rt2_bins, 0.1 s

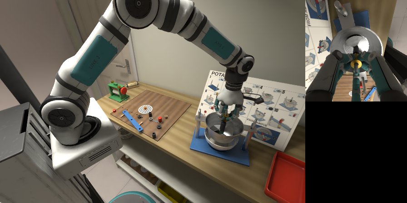R 627 -231 1206, 0 0 -100, -79 62 0, 21, tips 0 -19 145, 17 -6 146, 11 15 145, -10 15 145, -17 -6 145. Base. Camera 96 -456 1650, 44 70 -56, 81 -58 -10

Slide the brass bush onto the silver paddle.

0 128 128 125 128 128 128 245 128 128 128 128 128 128 128 128 128 128 128 128 128 128 128 128 128 128
